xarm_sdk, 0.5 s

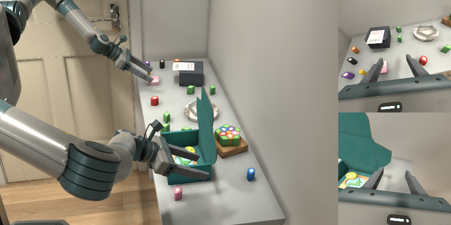R 688 -136 924, 84 19 -50, 22 -98 0, 76. L 534 551 864, 80 2 -61, 3 -100 0, 82. Base. Camera 562 -1091 1777, 3 83 -56, 100 -4 0
right.set_servo_cartesian([687.5, -135.7, 923.8, -180.0, -59.8, 12.5])
right.set_gripper_position(506)
left.set_servo_cartesian([534.1, 551.5, 863.8, 179.7, -52.7, 1.8])
left.set_gripper_position(542)
base.move(0.0, 0.0, 0.0)

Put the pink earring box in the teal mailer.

right.set_servo_cartesian([687.5, -136.0, 923.7, -179.8, -59.8, 12.3])
left.set_servo_cartesian([511.7, 621.6, 858.1, 179.6, -52.0, 1.1])
base.move(0.0, 0.2, 0.0)
